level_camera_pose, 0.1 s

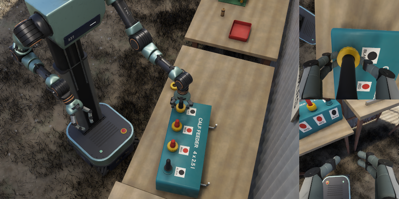R -370 1454 896, 46 77 -44, -69 0 -72, 42, tips 0 -31 146, 12 29 147, -12 29 147. L 136 1525 1043, 0 100 0, 97 0 -23, 46, tips 0 31 145, 12 -33 146, -12 -31 146. Base. Camera 1685, -2 81 58, 100 3 0
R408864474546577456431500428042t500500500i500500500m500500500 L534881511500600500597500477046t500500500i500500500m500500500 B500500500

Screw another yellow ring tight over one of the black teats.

R408864474547577456431500428042m500501500 L534881511500600501597500475034t500501500i500499500m500499500
